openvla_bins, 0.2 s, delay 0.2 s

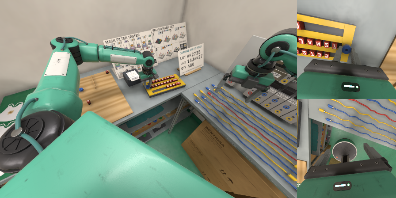R 373 -20 441, 0 63 78, 87 38 -31, 110. L -6 -98 730, 0 63 78, -92 30 -24, 29. Base. Head 29 51. Camera 563, 0 -63 -78

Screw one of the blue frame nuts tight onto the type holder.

128 128 128 128 128 128 255 128 128 128 128 184 196 1 128 128 128 128 128
